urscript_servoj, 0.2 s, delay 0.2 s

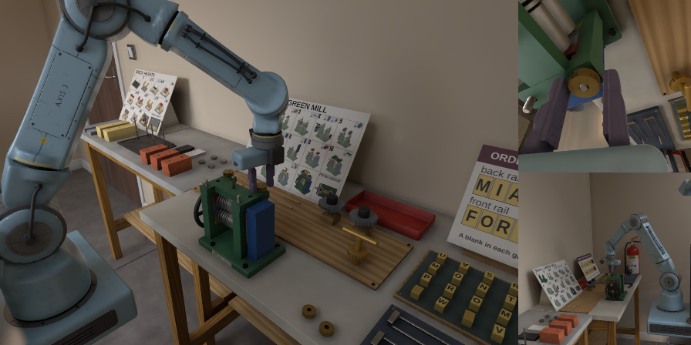R joints 9 24 -22 105 -5 62 51, 488 -206 1031, 1 1 -100, 97 -25 1, 33. Torso joints 517. Base. Camera 0 -670 1369, 64 64 -42, 71 -71 -1
servoj([0.1567, 0.4179, -0.3912, 1.8254, -0.0839, 1.0863, 0.8899])
rq_move(140)
set_torso([0.517])
set_base([0.000, 0.000, 0.0000])

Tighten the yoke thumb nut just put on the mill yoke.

servoj([0.2961, 0.3838, -0.1706, 1.8515, -0.1971, 1.0660, 0.1081])
